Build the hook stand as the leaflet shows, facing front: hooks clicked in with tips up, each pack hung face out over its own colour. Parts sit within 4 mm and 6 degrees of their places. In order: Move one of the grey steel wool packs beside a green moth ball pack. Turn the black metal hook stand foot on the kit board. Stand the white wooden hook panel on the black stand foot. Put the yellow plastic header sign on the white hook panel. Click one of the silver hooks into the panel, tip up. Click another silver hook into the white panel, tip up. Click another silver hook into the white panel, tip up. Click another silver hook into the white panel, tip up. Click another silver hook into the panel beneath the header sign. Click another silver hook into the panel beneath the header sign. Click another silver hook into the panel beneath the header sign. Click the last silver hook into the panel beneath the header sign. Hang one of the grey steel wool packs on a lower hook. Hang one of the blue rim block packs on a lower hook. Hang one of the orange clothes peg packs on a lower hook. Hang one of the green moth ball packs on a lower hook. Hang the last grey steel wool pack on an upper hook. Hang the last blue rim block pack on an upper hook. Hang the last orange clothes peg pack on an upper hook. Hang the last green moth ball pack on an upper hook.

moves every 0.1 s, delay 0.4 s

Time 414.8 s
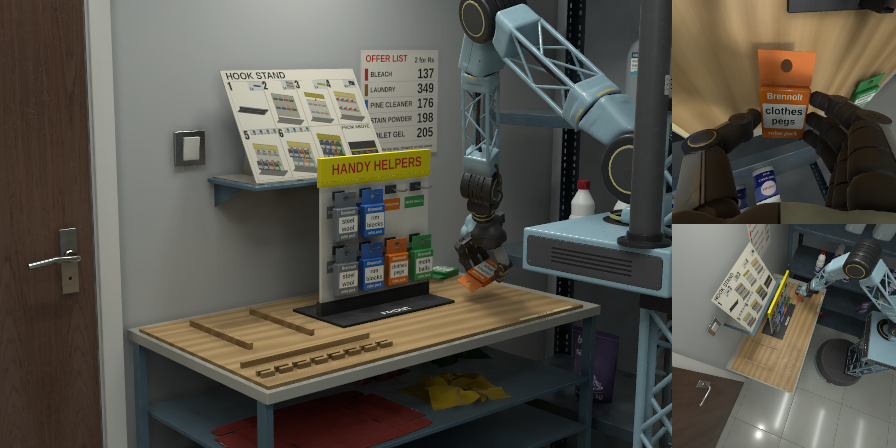C509 R602632883518584552443465575060t500457676i530540678m500540678r470540678e587471796

R485491475527516516500
R485489475526512518500e485516502
R484488476526509521500e485518504
R482487477524505525500
R479486477523501528500
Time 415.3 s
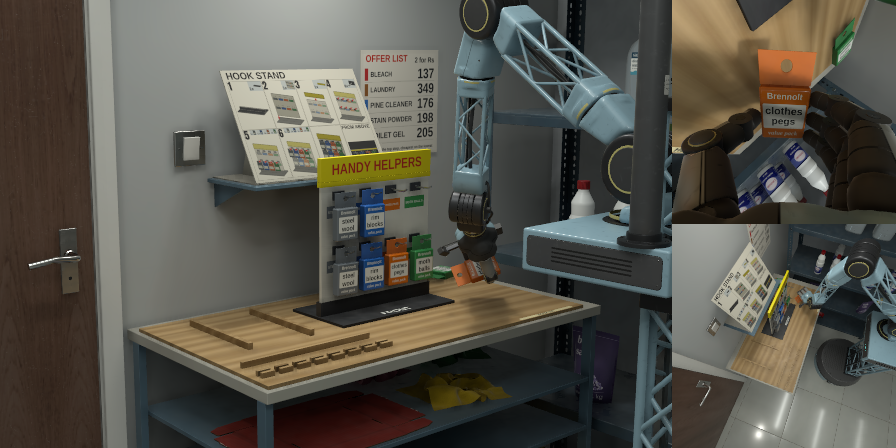C509 R597627873526562574478429567060t500457676i530540678m500540678r470540678e587470796

R477484479520497531500
R477483481517494533500
R476482483513491536500
R477482485510489538500
R476482488506487540500
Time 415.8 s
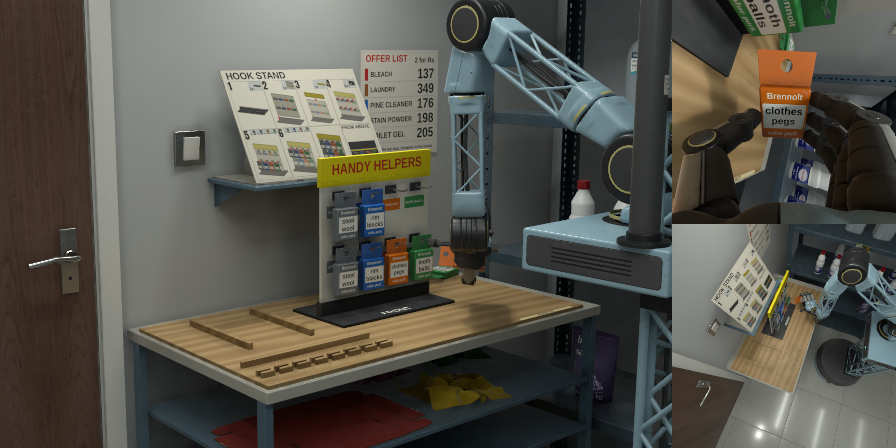C509 R589620862517538591514408536059t500457676i530540678m500540678r470540678e581477797

R476482491502486541500
R476482493499484542500
R476483494496483543500
R475482496492482540500
R471479497489481532500
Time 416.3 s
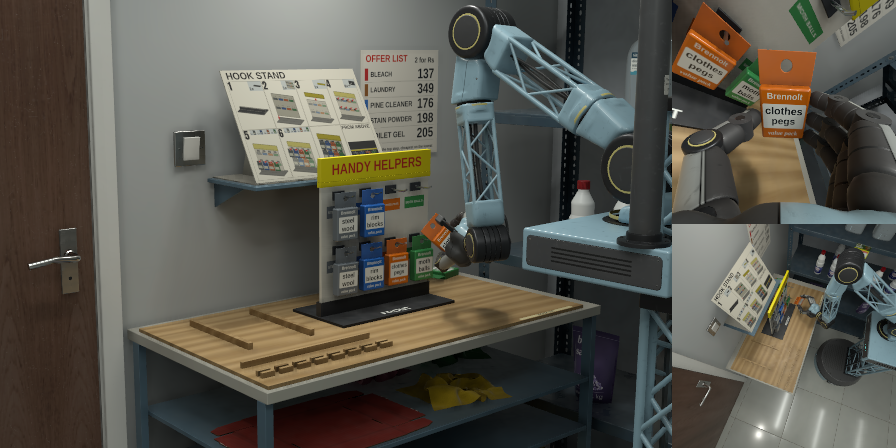C509 R575609854482517597569432525059t500457676i530540678m500540678r470540678e582482802

R471478499489481521500e533479504
R474481500491483512500e531476500
R482487502494488505500
R491493503
hold
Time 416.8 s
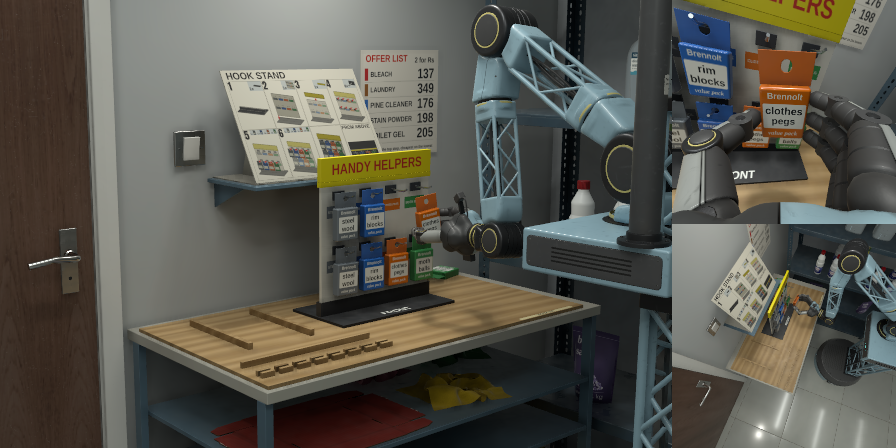C509 R560598850449506586585490552059t500457675i530540678m500540678r470540678e596481811

hold
hold
hold
hold
R499501500
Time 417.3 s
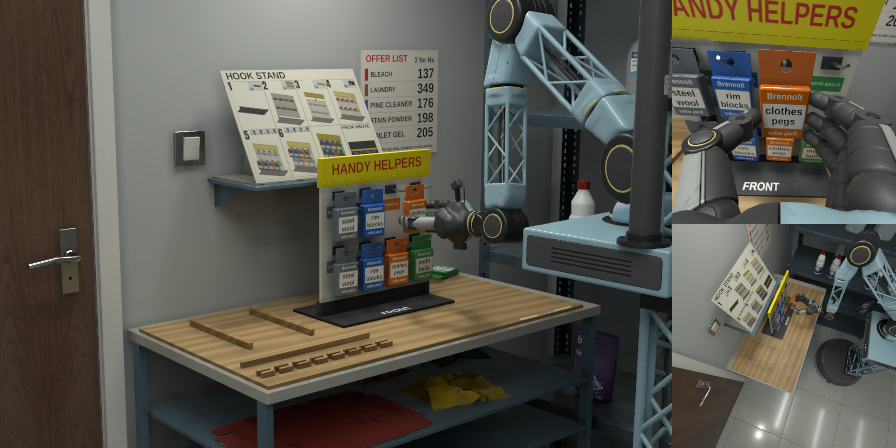C509 R554593851437507578578500563059t500457675i530540678m500540678r470540678e604474810

hold
hold
hold
R494499508499499499500
R487498515498499497500
R486498517497499493500
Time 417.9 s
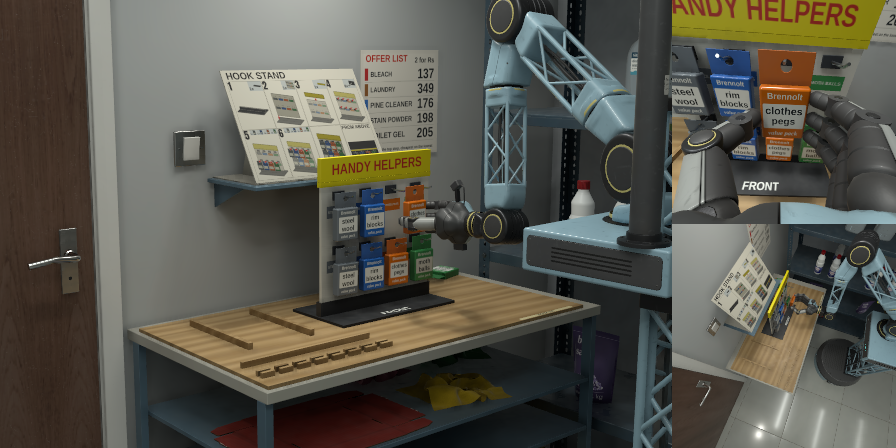C509 R554594851437507578578500563059t500457675i530540678m500540678r470540678e604474810

R490500514495499490500
R492500513493500491500
R491500512492500493500
R493500507494500495500
hold
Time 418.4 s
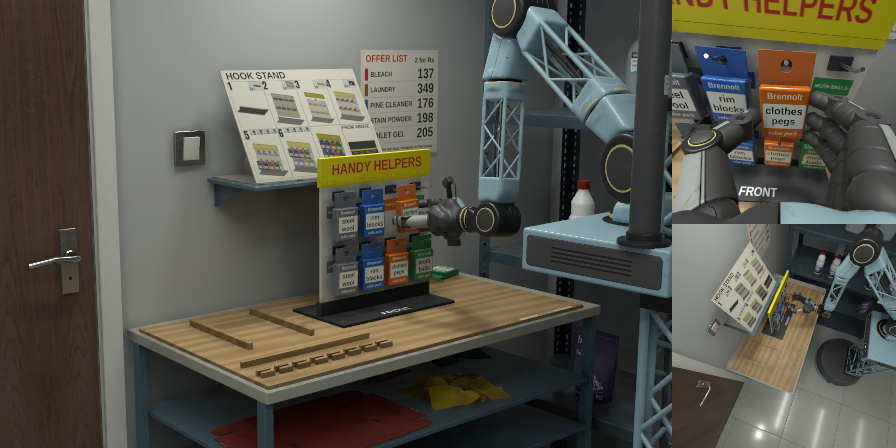C509 R550594855437512577577498564059t500457675i530540678m500540678r470540678e605471808

hold
hold
hold
R500501500
Rt500503500
